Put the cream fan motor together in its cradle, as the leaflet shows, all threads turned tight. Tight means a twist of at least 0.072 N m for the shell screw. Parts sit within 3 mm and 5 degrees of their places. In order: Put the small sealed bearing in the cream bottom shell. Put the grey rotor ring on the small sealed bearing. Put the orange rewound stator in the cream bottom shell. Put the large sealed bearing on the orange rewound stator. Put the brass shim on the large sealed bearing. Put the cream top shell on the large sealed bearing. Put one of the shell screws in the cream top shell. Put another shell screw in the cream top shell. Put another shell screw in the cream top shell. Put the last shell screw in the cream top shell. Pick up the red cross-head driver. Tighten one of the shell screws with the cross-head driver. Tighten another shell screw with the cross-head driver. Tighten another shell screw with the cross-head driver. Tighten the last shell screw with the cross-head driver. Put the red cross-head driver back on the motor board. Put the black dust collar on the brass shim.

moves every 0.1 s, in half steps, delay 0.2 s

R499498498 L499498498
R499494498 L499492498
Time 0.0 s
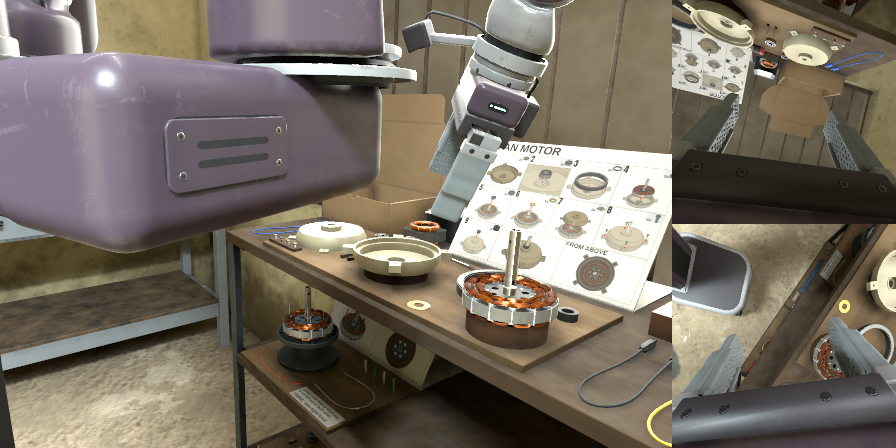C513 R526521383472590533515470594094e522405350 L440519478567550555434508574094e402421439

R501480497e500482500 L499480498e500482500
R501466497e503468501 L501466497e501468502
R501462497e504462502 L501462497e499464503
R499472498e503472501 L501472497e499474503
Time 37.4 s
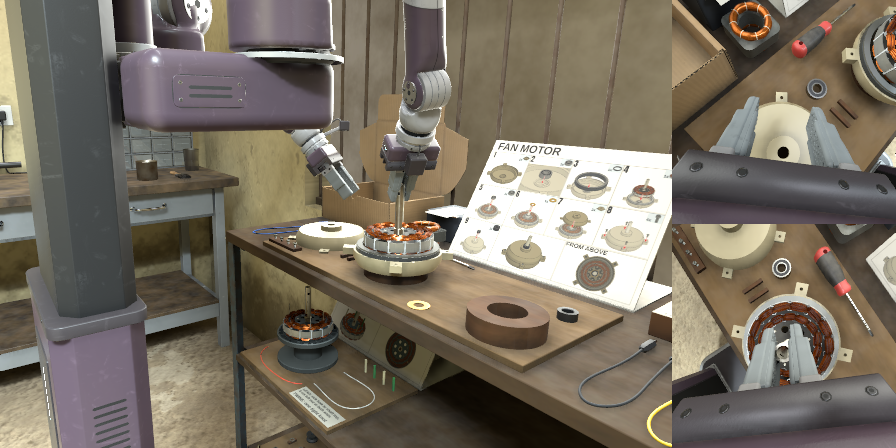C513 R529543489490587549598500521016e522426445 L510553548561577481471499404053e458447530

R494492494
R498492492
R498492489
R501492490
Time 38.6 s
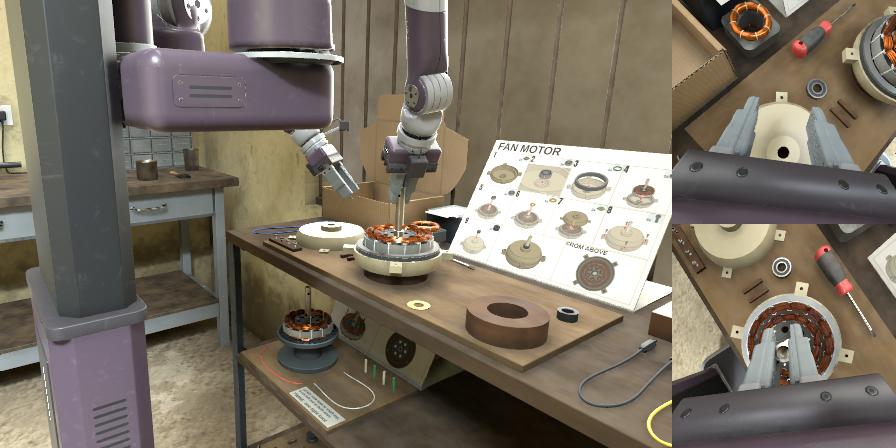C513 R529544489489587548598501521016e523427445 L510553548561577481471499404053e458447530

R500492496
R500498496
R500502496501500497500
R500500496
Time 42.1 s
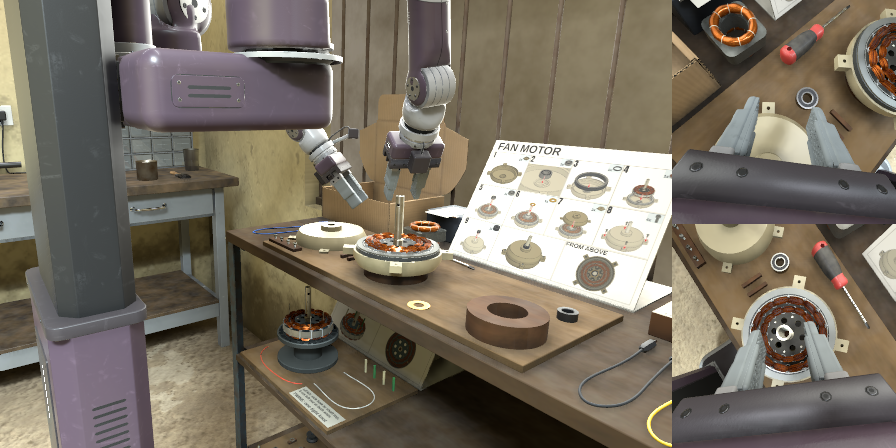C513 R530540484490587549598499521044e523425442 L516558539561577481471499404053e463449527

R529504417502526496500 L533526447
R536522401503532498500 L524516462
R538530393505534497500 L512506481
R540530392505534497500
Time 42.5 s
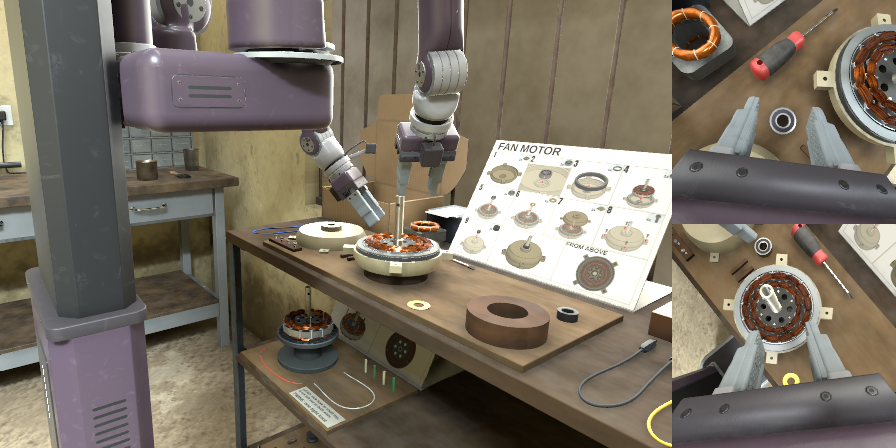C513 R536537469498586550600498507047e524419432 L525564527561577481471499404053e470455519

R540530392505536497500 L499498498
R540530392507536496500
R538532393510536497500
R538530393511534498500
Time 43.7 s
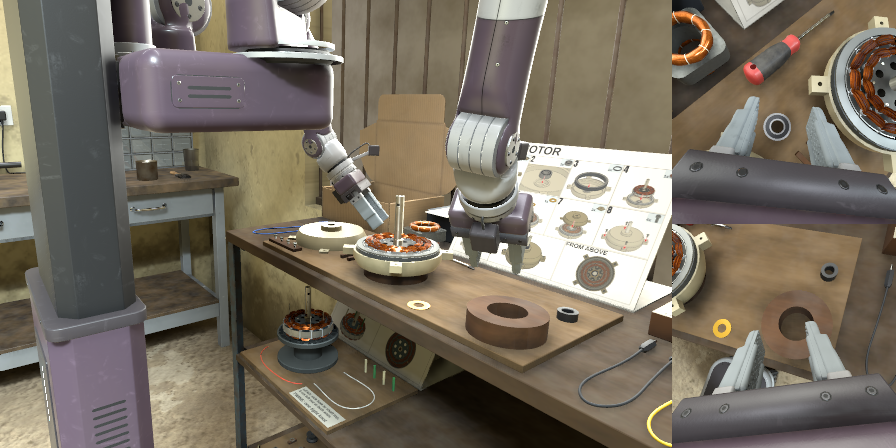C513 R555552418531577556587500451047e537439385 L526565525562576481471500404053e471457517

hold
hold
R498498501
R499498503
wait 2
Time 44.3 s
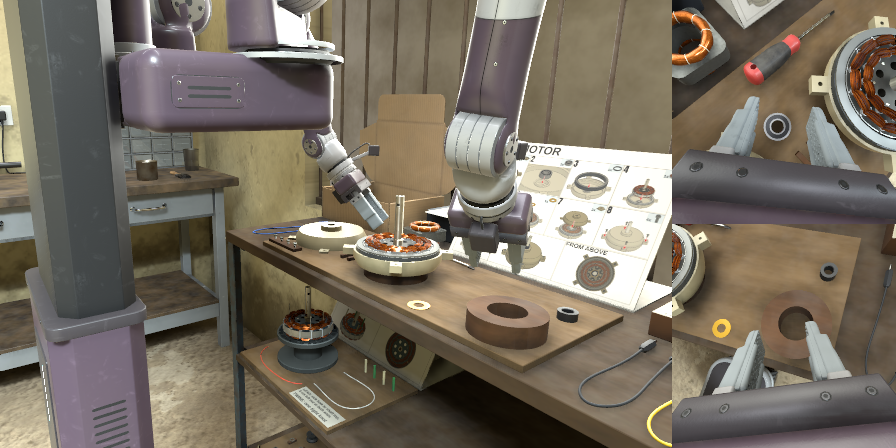C513 R555552418532577556587500451047e537439385 L526565525562576481471499404053e471457517

hold
L497526502
L497554502
L497554502
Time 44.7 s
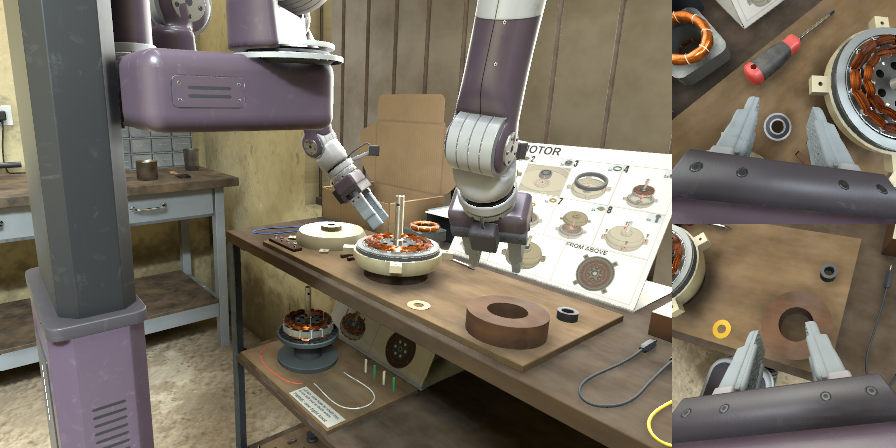C513 R555552418532577556587500451047e537439385 L526566525562576481471500404053e471457517

L498540501502500499500
L497530499
L497524499
L497512499
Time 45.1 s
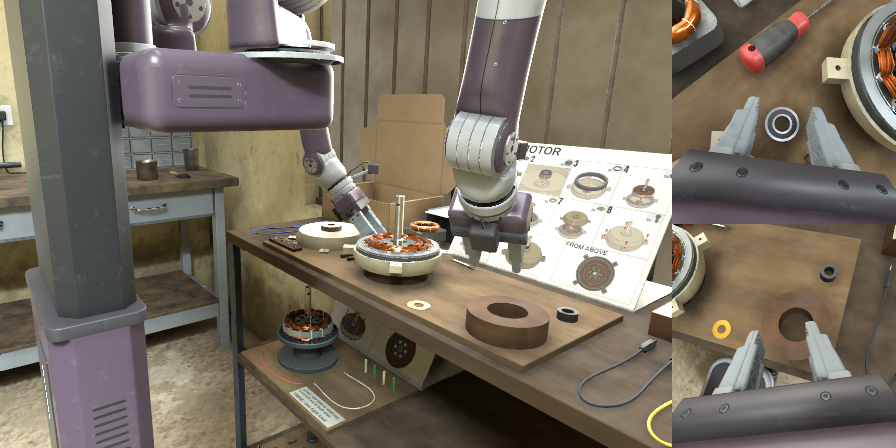C513 R555552419532577556587500451047e537439385 L526576526561576481470500404053e472467518

hold
L498498501
hold
hold
hold
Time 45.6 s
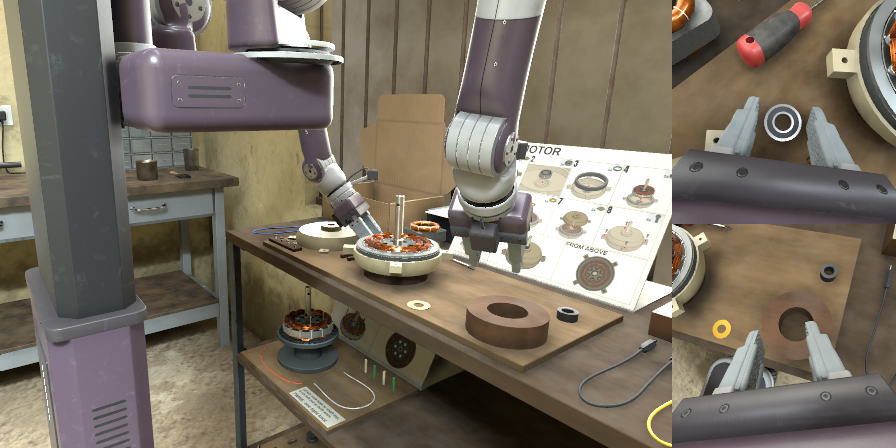C513 R555552419532577556587500451047e537439385 L526579526562576481471500404053e472470518

L497498499500500500460
L497498499500500500460
L499498498500500500460
L500498500500500500490
L498498501500500500490
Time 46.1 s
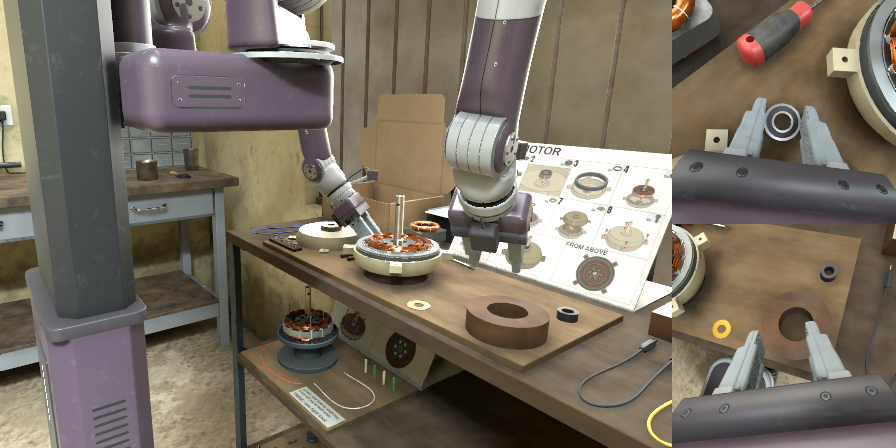C513 R555552418532577556587500451047e537439385 L526579526562577481471500404039e471470518

L497498499500500500490
hold
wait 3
L499472498
L497444495500502500500
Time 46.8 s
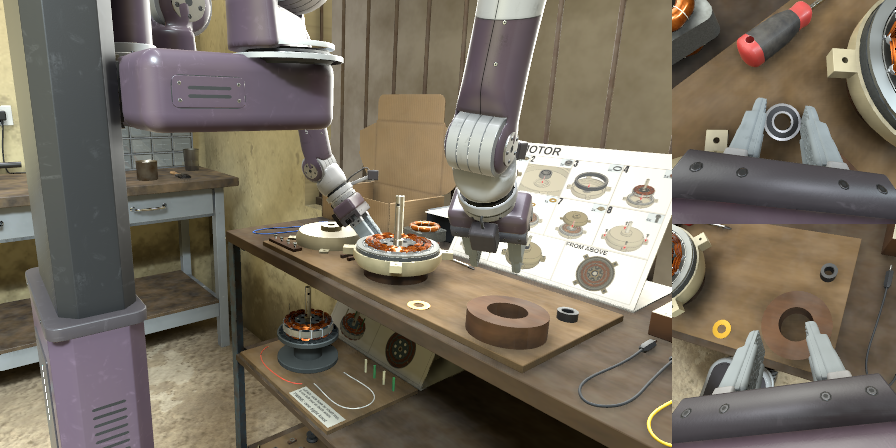C513 R555552419532577556587500451047e537439385 L526579526561577481471500404039e472470518

L497420483500508500500
L497406469500512500500
L498400454498516501500
L498400438498518501500
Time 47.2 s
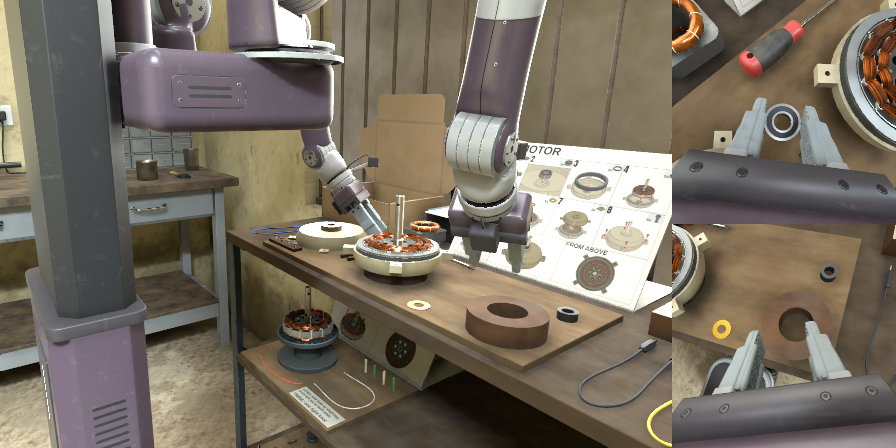C513 R555552419532577556587500451047e537439385 L526569524561577481469501405039e471460517

L499410421498520501500
L498424408497520499500
L497438403497518499500
L496450409497516499500
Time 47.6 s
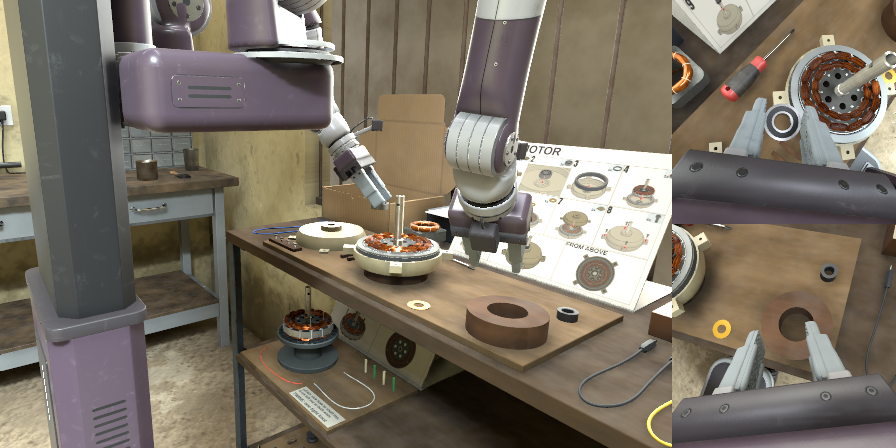C513 R555552419532577556587500451047e537439385 L526549512558577474459501409039e471440510

L496464428497512499500
L497474448497508499500
L497486472499506498500
hold
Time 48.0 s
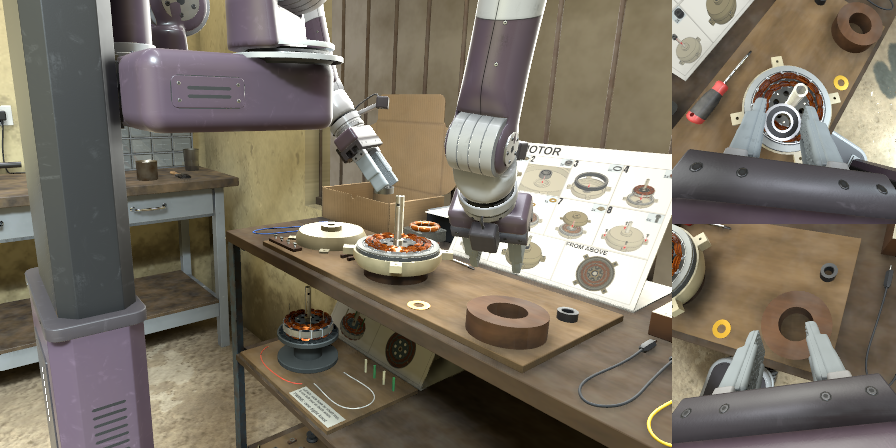C513 R555552418532577556587500451047e537439385 L526538494555577468449500414039e470429499

hold
hold
hold
L513500490
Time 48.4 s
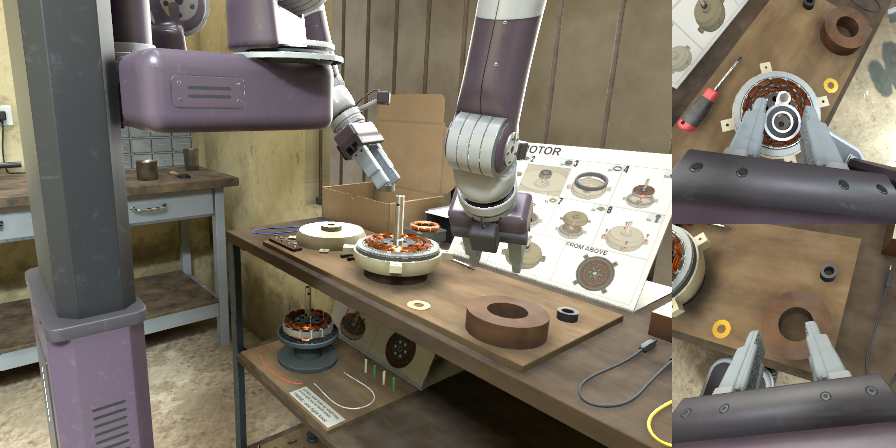C513 R555552418532577556587500451047e537439385 L526536491555576466447500415039e470428497

L528502481
L531502479498500501500
L526502484
L514504492
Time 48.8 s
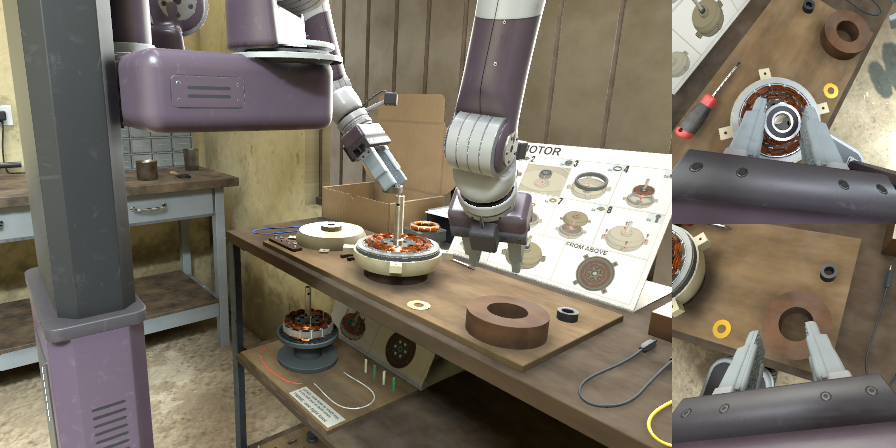C513 R555552418532577556587500451047e537439385 L530537488555577466447500415039e472429496

L501506497
R496498500 L496508500
L497508502
L498504501
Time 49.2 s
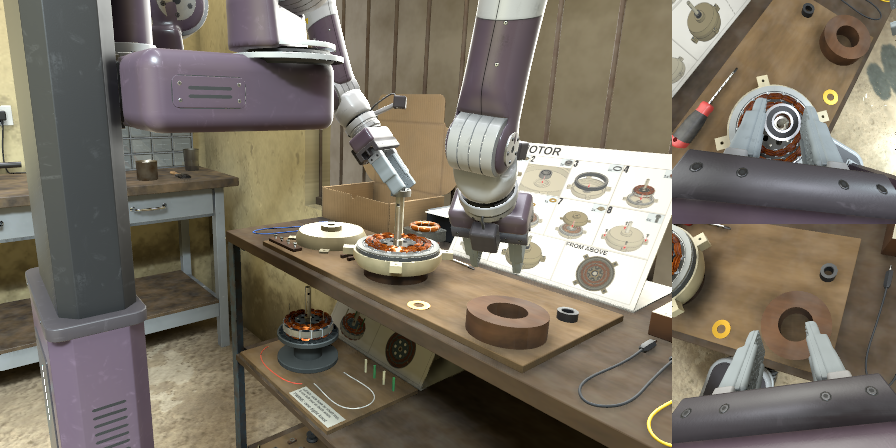C513 R556552418532577556587500451047e537439385 L533539486554576465447499415039e474431495

hold
hold
L497518499
L497540499
L498550501
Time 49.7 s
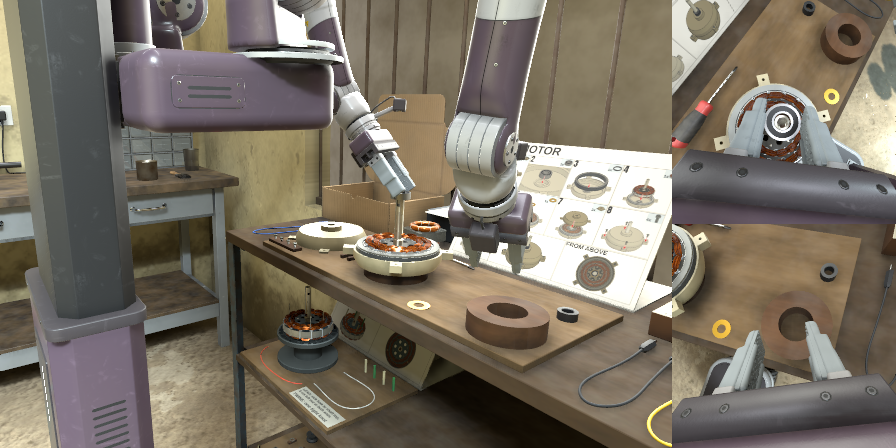C513 R555552418532577556587500451047e537439385 L533540487554577466447499415039e475432495

L497550502
L497548502
L497546499502498499500
L497536499
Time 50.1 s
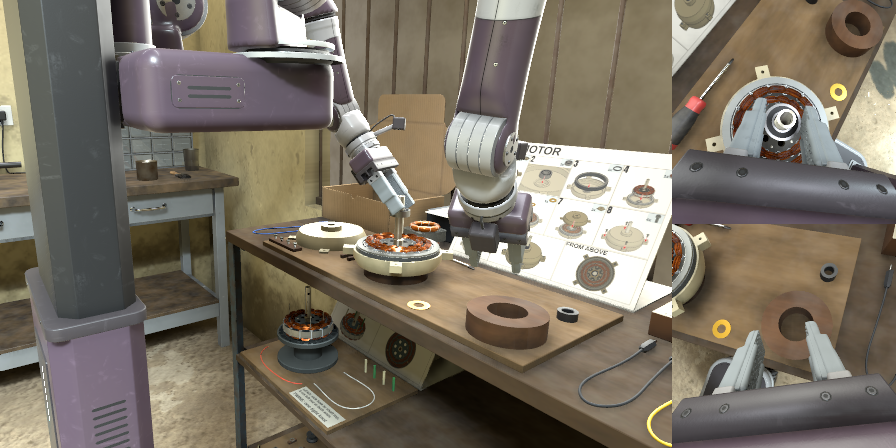C513 R555552418532577556587500451047e537439385 L533550486554576465447499415039e477441496

L498522501
L498512501
L498510501
L498508501
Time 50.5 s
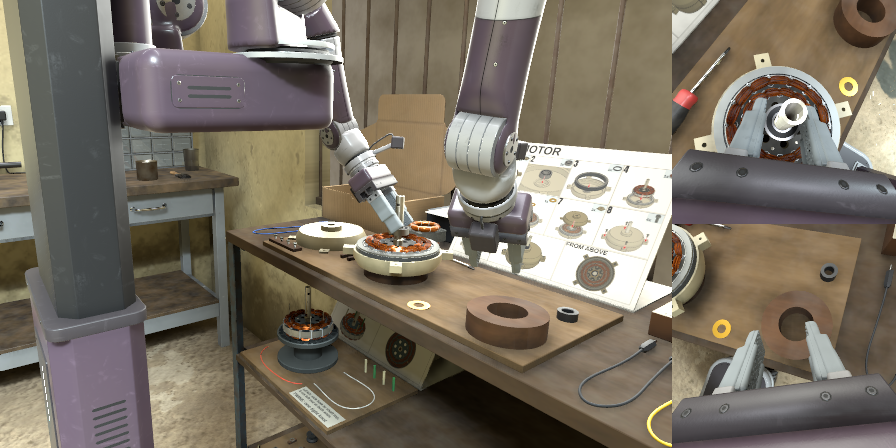C513 R555552418532577556587500451047e537439385 L533558486555577466447500415039e478448496

L498508501
hold
hold
hold
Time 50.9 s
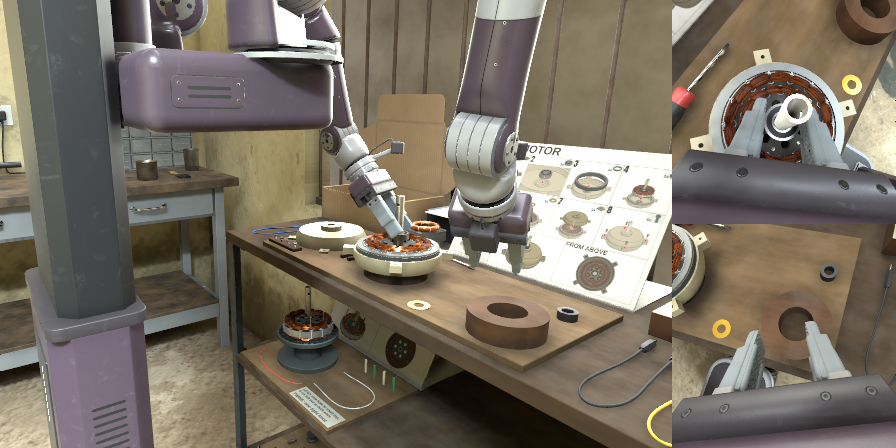C513 R555552418532577556587500451047e537439385 L533560486555577466447500415039e479451497

L498500501500500500515
hold
hold
hold
hold
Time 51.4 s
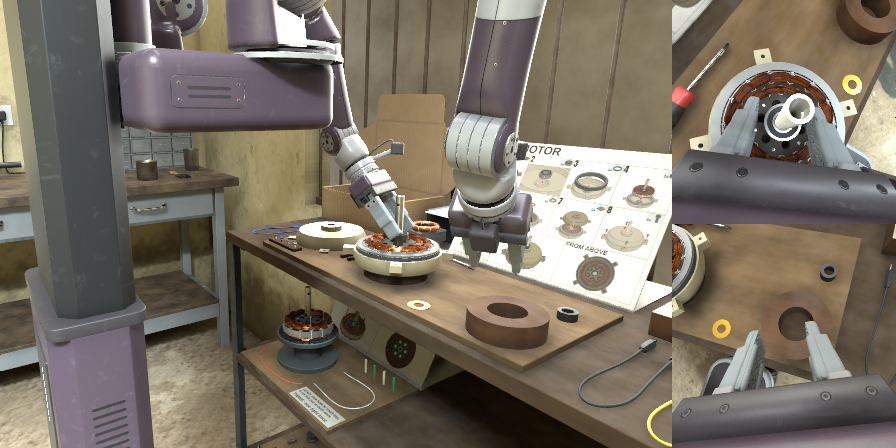C513 R555552418532577556587500451047e537439385 L533560487555576466447500415054e479451497

hold
R482508520506494522500 L484480508
R465520542508486549500 L468460517
R447530555493472565500 L462452523
R439534561475458571500 L462452526500502500515
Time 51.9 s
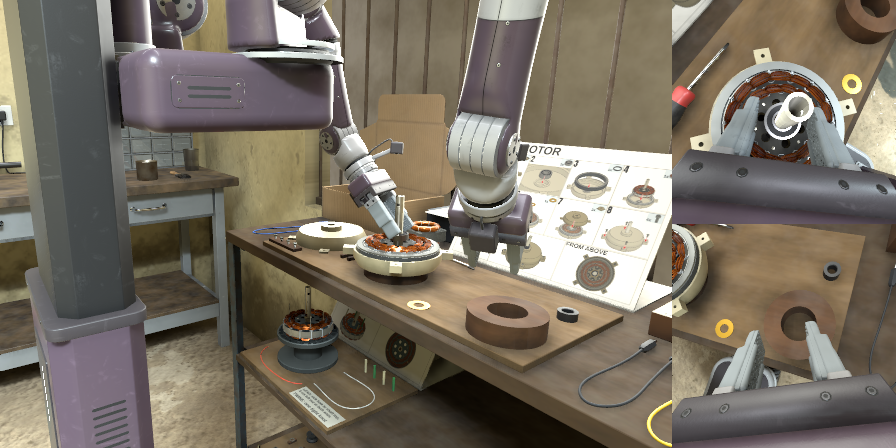C513 R555552419530577556587502451047e538439386 L533560487555577466447500415054e478449497

R443538556453454550500 L465468535
R451538546440454520500 L468488547
R457532545437454501500 L469500556
R464532552447462478500 L463508574
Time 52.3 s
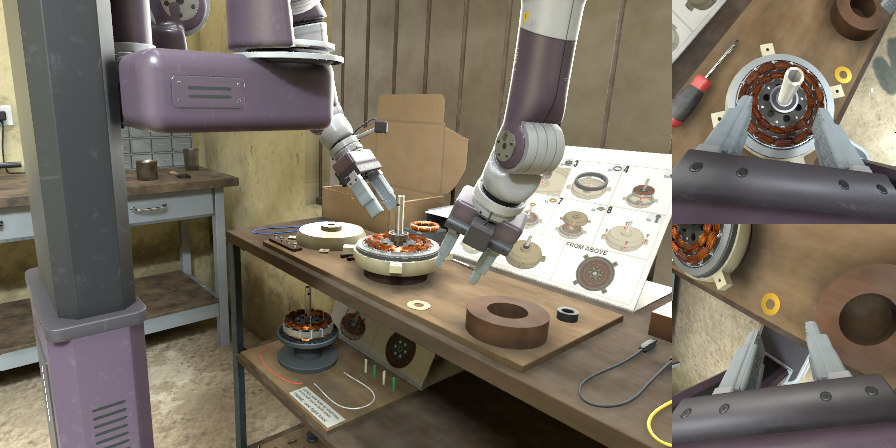C513 R543561431475587543587539470047e552441405 L524550493555577466447500415069e472440501

R473532556466470455500 L459512590501502502500
R479524546485480455500 L455514600
R482514532498490466500 L455516602
R489508516504496479500 L456516601503502501500
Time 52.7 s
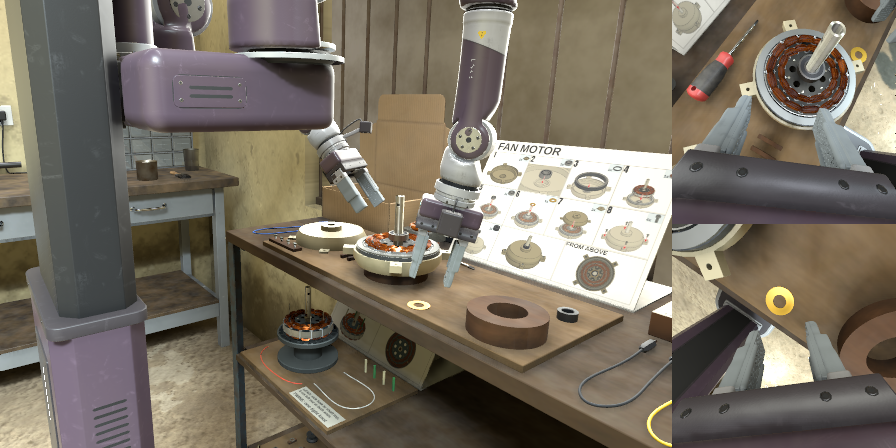C513 R536568442483599501597517485047e543442439 L517552509554577465446500416069e468442512

L458516600
L460516599
L463514593
L469510573
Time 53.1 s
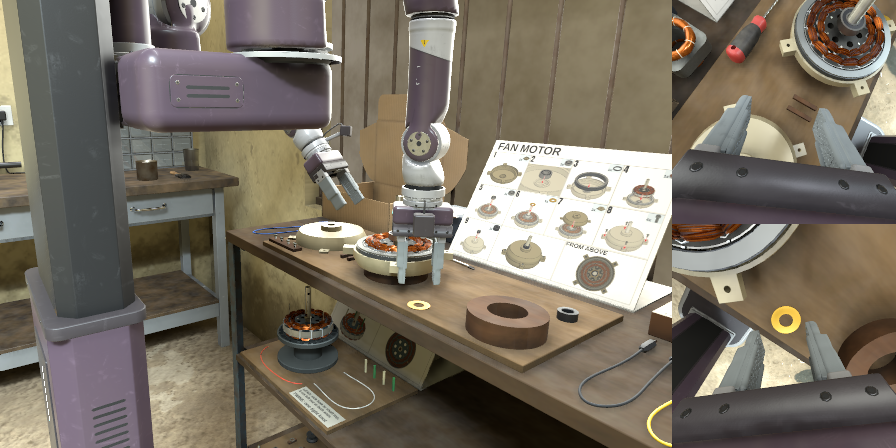C513 R534571447500600499600500490047e528444441 L508555528554577465445500416069e461447527

L477506551503500501500
R498498497 L488502526
hold
L502498499501500502500
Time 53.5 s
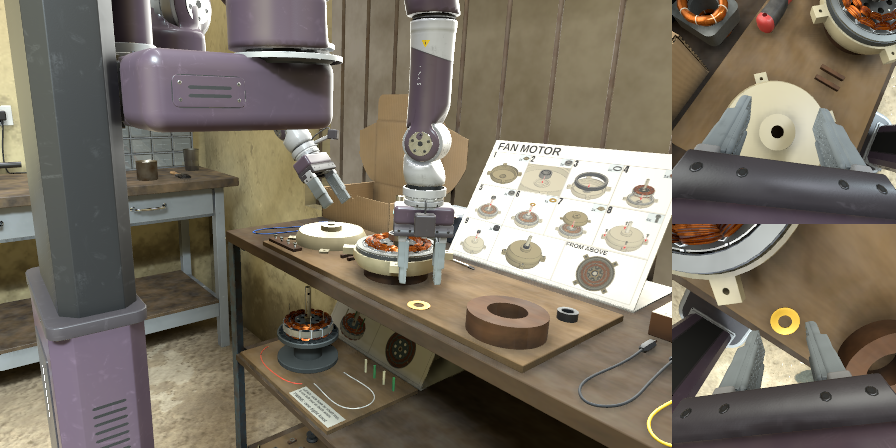C513 R534571447500600500599500490047e528444440 L501558547553577465445500416069e456453536

hold
hold
hold
hold
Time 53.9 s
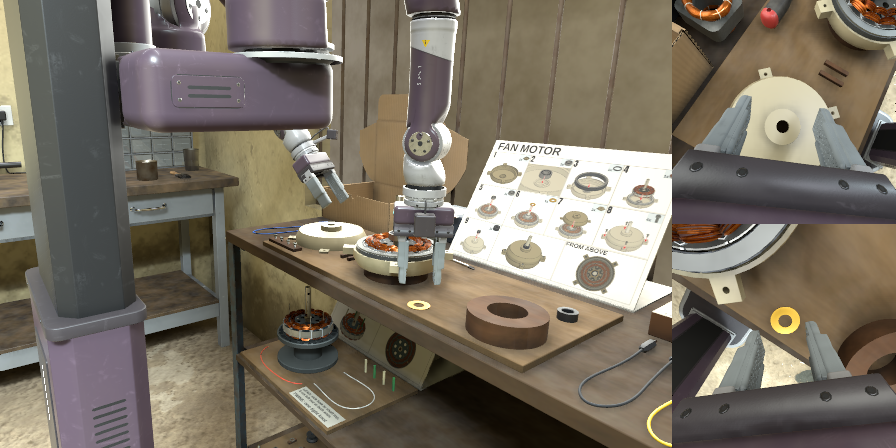C513 R534571447500600500599500490047e528444440 L500558548553578465445500416069e455453536

hold
R500498496 L500498496
hold
R501500497
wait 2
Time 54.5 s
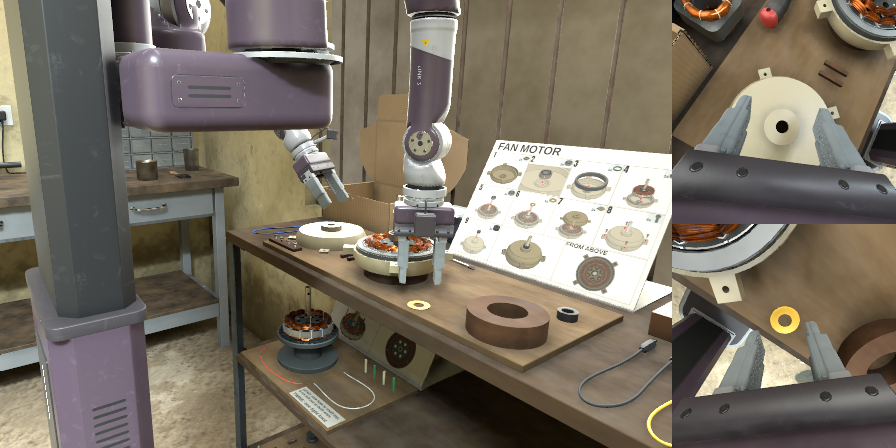C513 R534571447500600500599500490047e528444440 L500558548553578465445500417069e455453536

R499522498
R499544498
R501546497
R501534497
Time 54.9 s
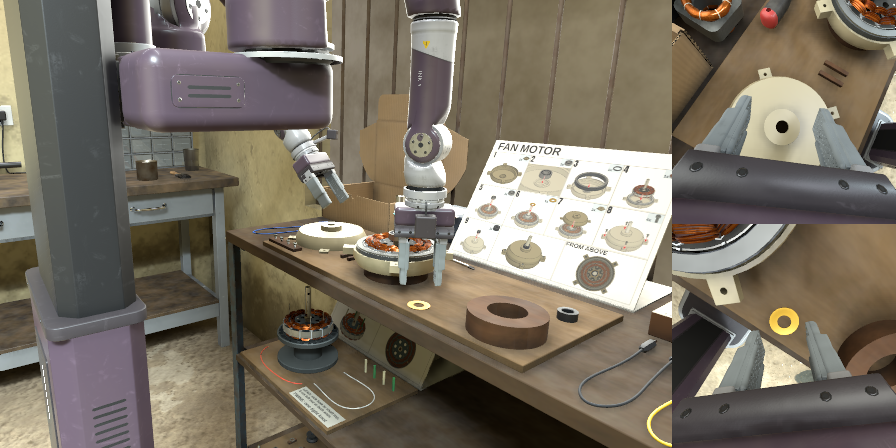C513 R534573447500600500599500490047e528446440 L500558548553578465445500417069e455453536

R499520498
R499510498
R499506498
R499504498
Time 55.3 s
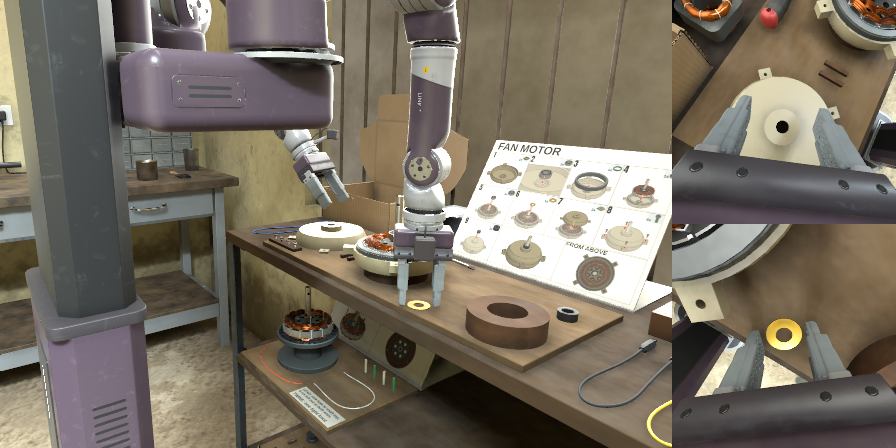C513 R534581447500600499599500490047e528454440 L500558548553578465445500417069e455453536

R499502498
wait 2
R501500497502500499497
R501500497502500499496
hold
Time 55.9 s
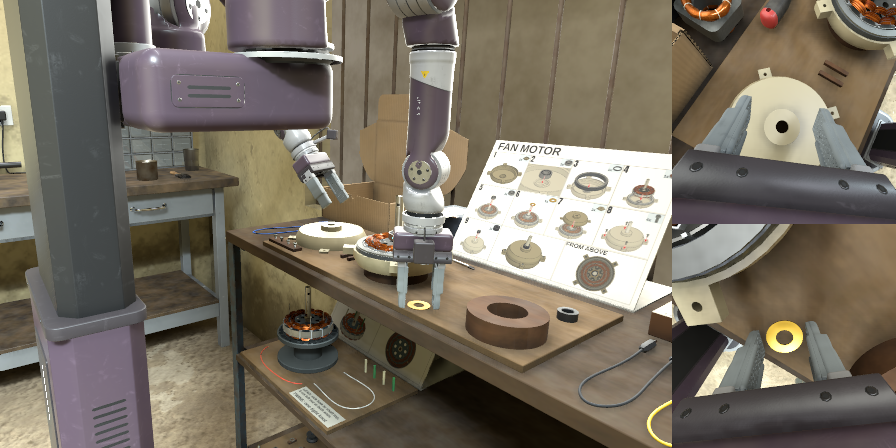C513 R534582447500600500599500490047e528455440 L500558548553578465445500417069e455453536

R499500498500500500497
hold
R500500500500500500497
hold
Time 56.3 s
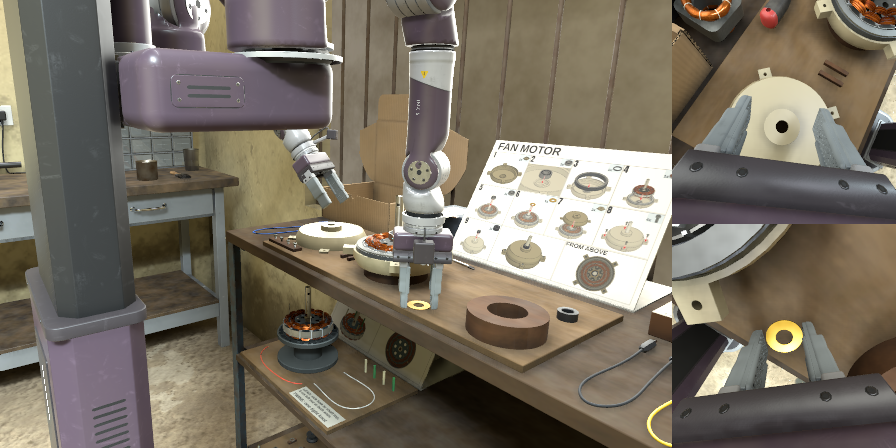C513 R534582447500600500599500490040e528455440 L500558548553578465445500417069e455453536

hold
hold
hold
R500504496
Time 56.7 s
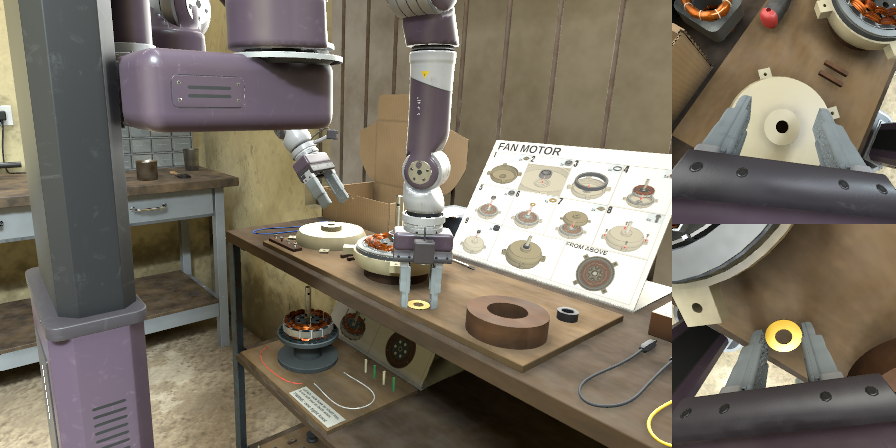C513 R534582447500600500599500490038e528455440 L500558548553578465445500417069e455453536

R500508496
hold
hold
R501500497
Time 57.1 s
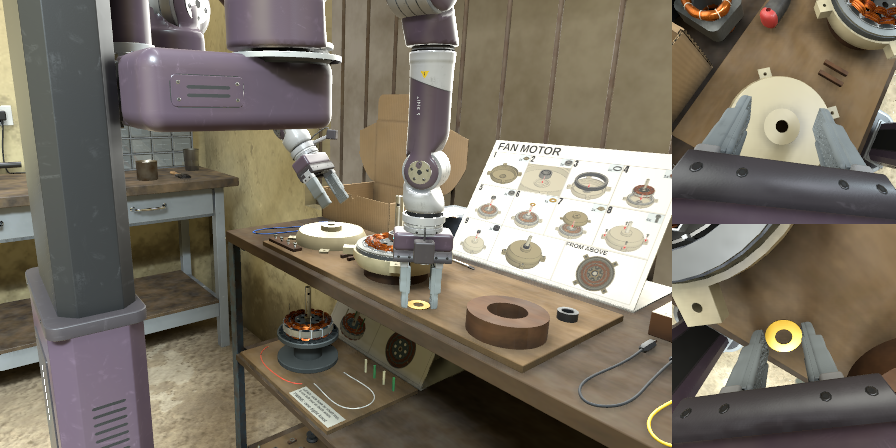C513 R534582447500600500599500490038e528455440 L500558548553578465445500417069e455453536

hold
hold
hold
R499498498
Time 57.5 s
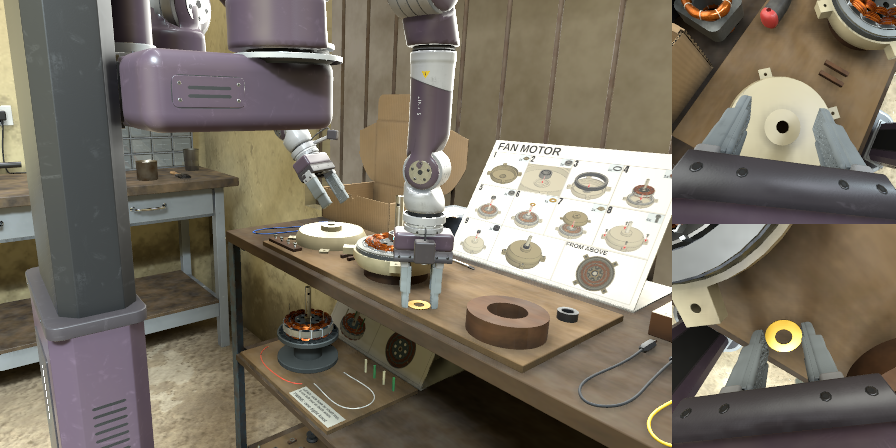C513 R535582447500600500599500490038e528455440 L500558548553578465445500417069e455453536

hold
hold
hold
R499498498500500500490
hold
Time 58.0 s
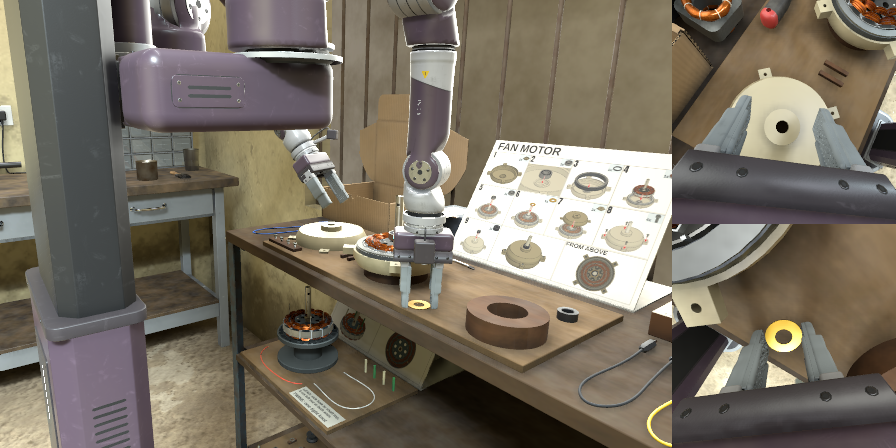C513 R534582447500600500599500490038e528455440 L500558548553578465445500417069e455453536

R498500497
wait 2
R501500497500500500509
R499506498
R498512497
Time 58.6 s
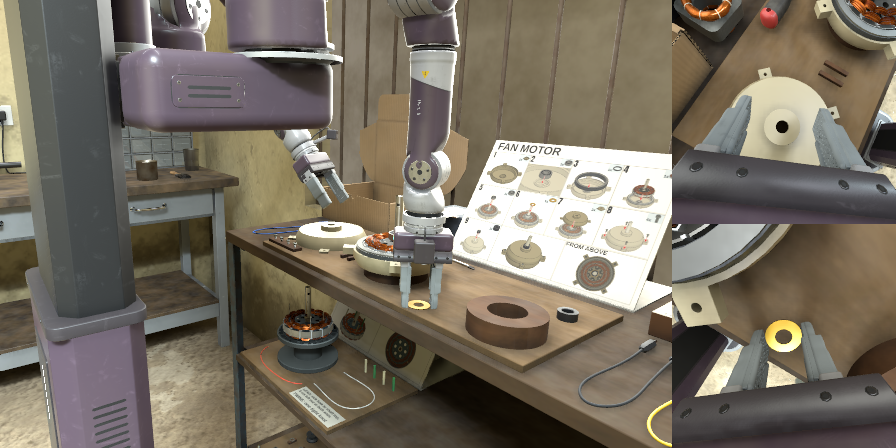C513 R534582447500600500599500490038e528455440 L500558548553578465445500417069e455453536

R498514497
R498518497
hold
hold
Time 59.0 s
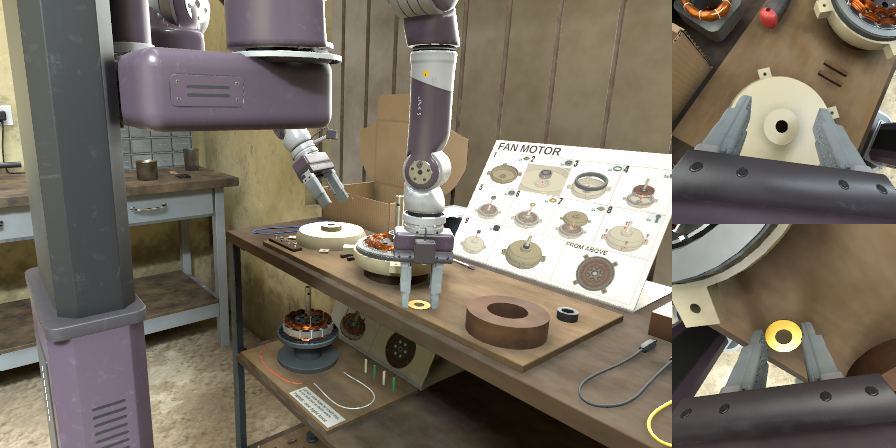C513 R535582447500600499600500490038e529455441 L500558548553578465445500417069e455453536

R501500497
hold
R502500499 L501496497
hold
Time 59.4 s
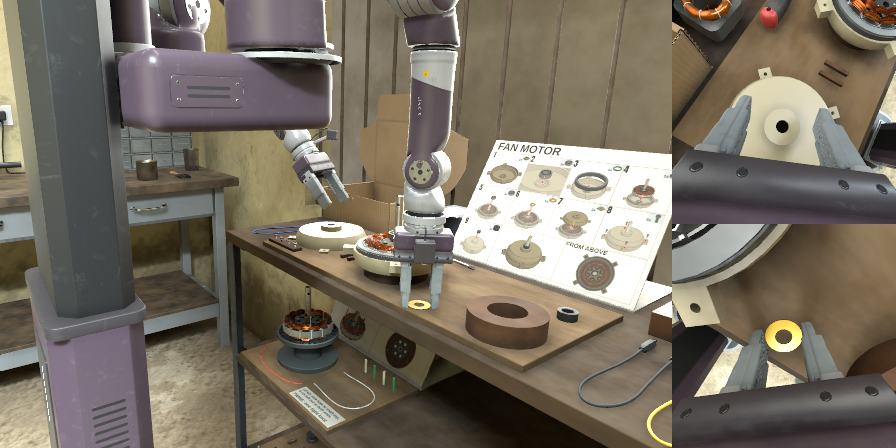C513 R535582447500600499600500490038e529455441 L500558548553578465445500417069e456453536

hold
hold
hold
hold
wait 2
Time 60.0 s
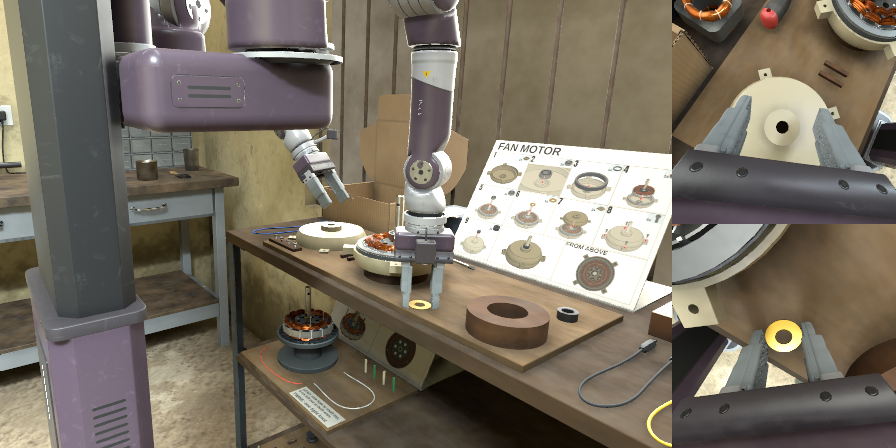C513 R535582447500600499599500490038e529455441 L500558548553578465445500417069e456453536

R499498498500500500490
hold
hold
hold
hold
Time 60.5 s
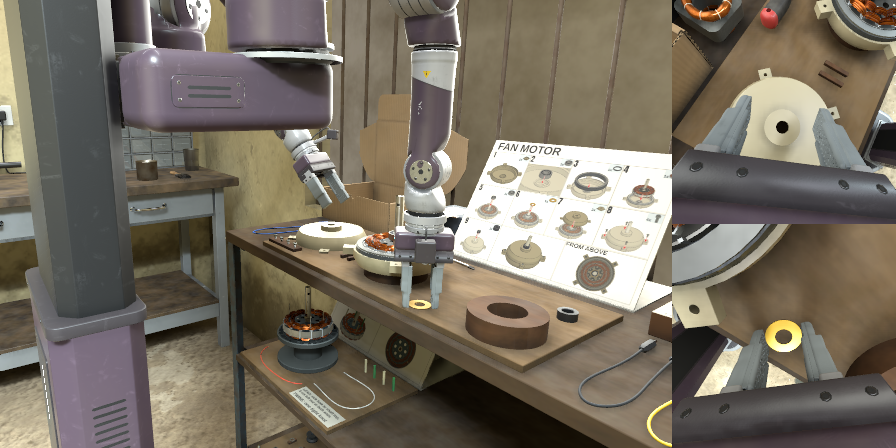C513 R535582447500600499599500490038e529455441 L500558548553578465445500417069e456453536

hold
R498496497502500499500
R496488498
R495464503503498501500
R495440508505492501500
R496422516508486502500
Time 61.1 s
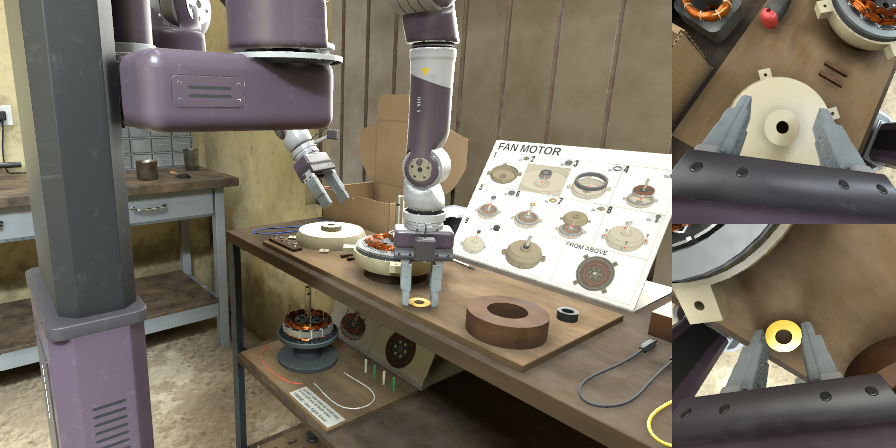C513 R534580447500600500600500490038e528454440 L500558548553578465445500417069e456453536

R495414526511484503500
R493414539514482503500
R492418549514480503500
R491428562514478503500
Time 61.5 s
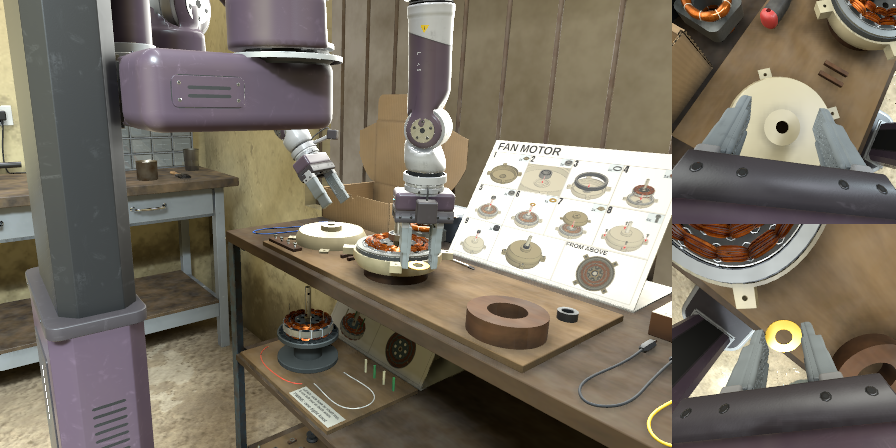C513 R534563452499600507600501500038e525440438 L500558548553578465445500417069e456453536

R490438572514480503500
R489448579514480501500
R491454578514482501500
R492464563512486500500
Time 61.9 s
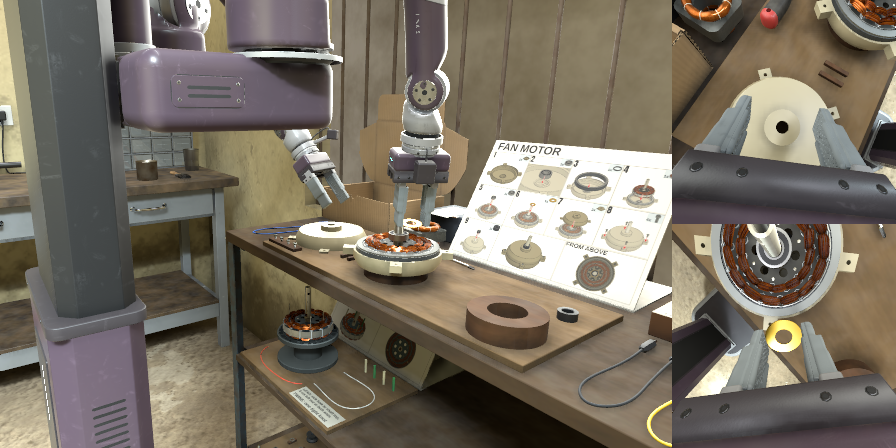C513 R532548466496599517599501515038e522426440 L500558548553578465445500417069e456453536

R495474545508490502500
R498486524
R499494505503498501500
hold
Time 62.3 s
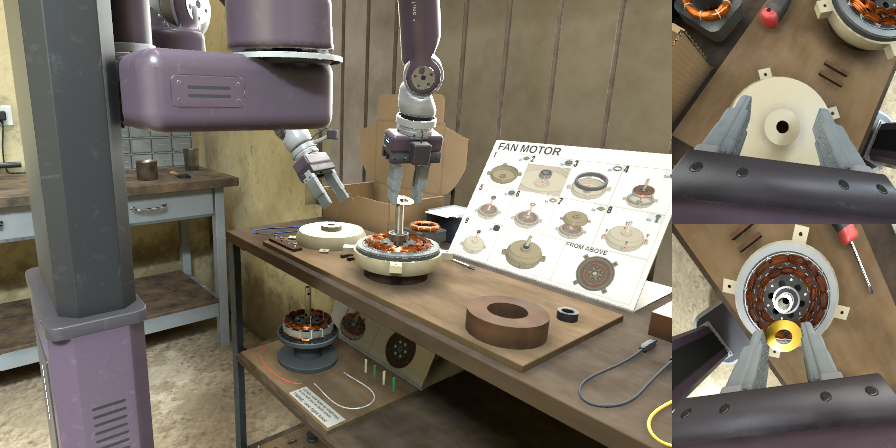C513 R531542479494597523597500524038e519422444 L500558548553578465445500417069e456453536

hold
R503490510
R505484520
R502490522
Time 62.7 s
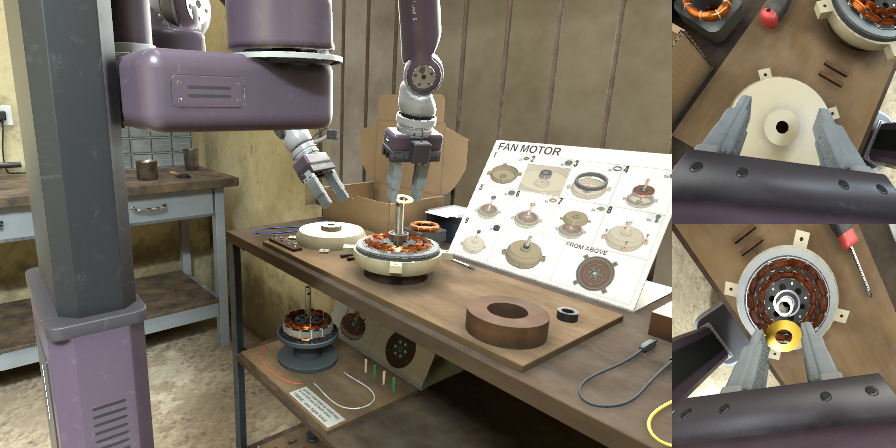C513 R530542479494597523597500524038e519422444 L500558548553578465445500417069e456453536

R497498518
R494502513
R496504509
R498504508
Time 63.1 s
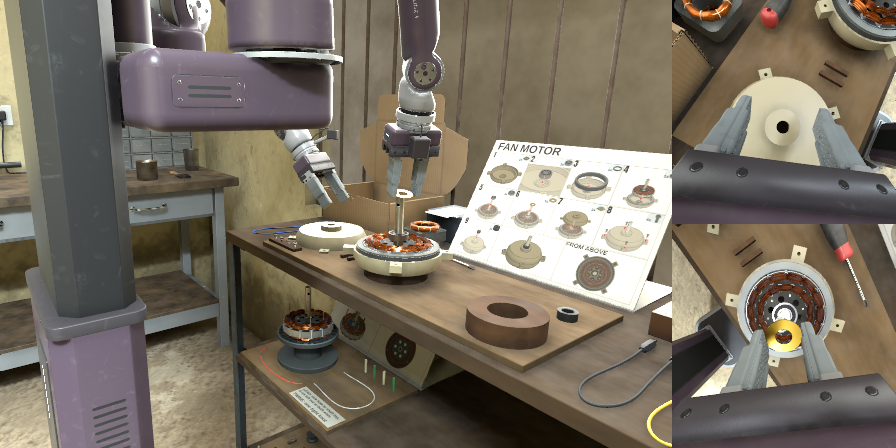C513 R531540484494597523597500524038e519420447 L500558548553578465445500417069e456453536

R499504505
R498502504
R498500504
R498500501499500498500
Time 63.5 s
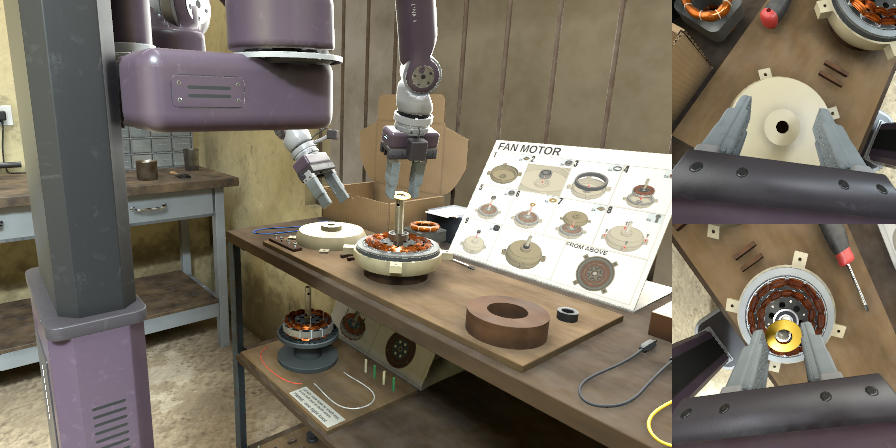C513 R530541486494597523597500524038e519422449 L500558548553578465445500416069e456453536

hold
R501502497495500499500
R500504496492500498500
hold
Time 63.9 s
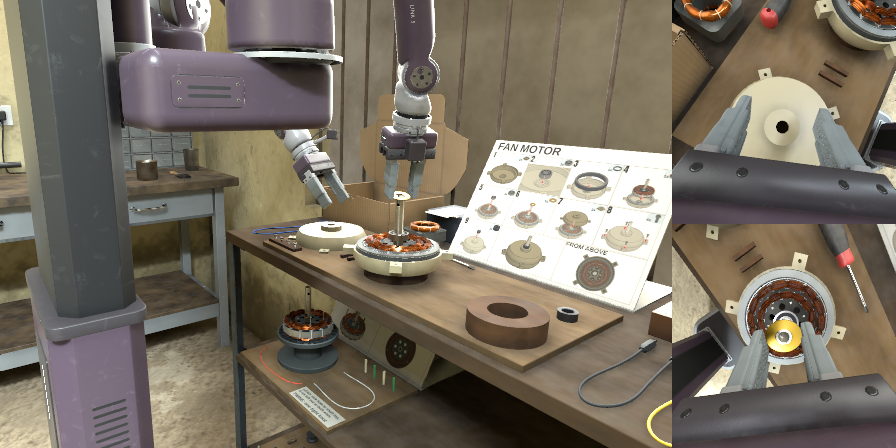C513 R530542487494597523597500524038e518422450 L500558548553578465445500417069e456453536

R499500498
hold
hold
R498504497487500498500
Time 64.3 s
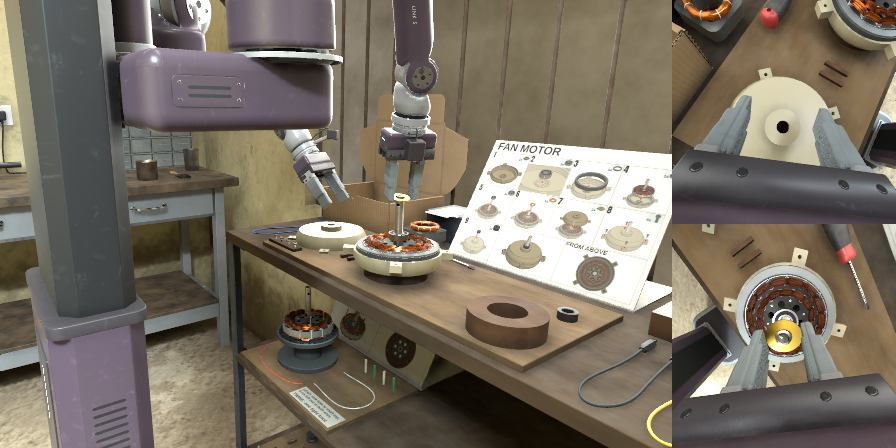C513 R530542487495598519597500525038e519422452 L500558548553578465445500417069e456453536

R498512497474500495500
R500522496470500493500
R501532495479500492500
R501544495488500496500
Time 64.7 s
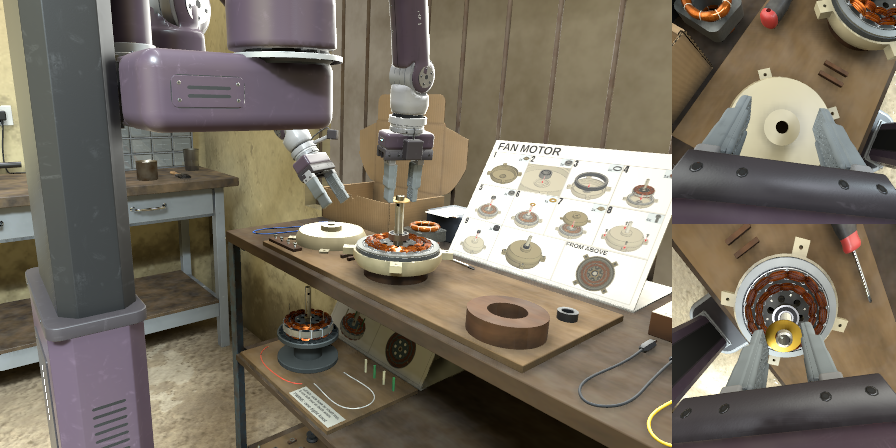C513 R530544486497600507597501525038e519422458 L500558548553578465445500416069e456453536

R499552494
R498550497
R498536497
R498522497
